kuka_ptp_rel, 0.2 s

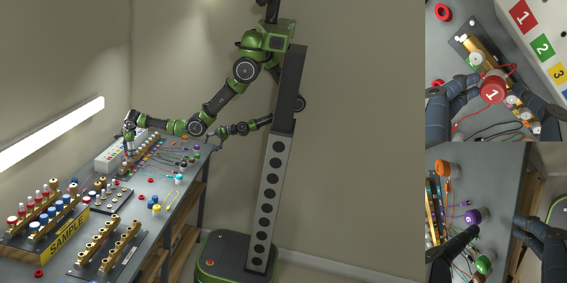R joints -19 -47 110 -135 -16 -46, 300 -197 64, 57 0 -82, -81 -17 -56, 50, tips 0 -34 145, 12 33 147, -12 33 147. L joints 0 27 64 28 -65 129, 666 184 99, -5 4 -100, 71 -70 -6, 47, tips 0 32 145, 12 -32 146, -12 -32 147. Torso joints 738. Base. Camera -162 2007 1119, 18 -89 -41, -96 -24 10

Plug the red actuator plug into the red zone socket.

R: PTP_REL {A1 0.01, A2 0.00, A3 -0.01, A4 -0.05, A5 0.00, A6 0.05}
L: PTP_REL {A1 -0.07, A2 -0.19, A3 2.67, A4 -0.53, A5 -2.17, A6 1.32}
L: GRIP(47.3)
